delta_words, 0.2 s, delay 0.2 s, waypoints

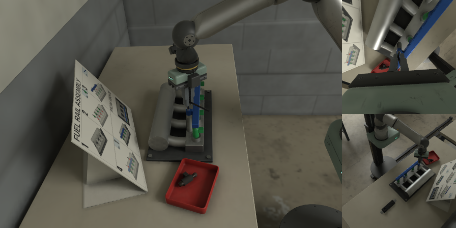R 12 558 745, -1 100 -1, 85 1 52, 6. Camera 729, -5 63 77, 100 8 0

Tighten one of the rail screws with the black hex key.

R left 1 down 2 away 1 cw 19 close 6
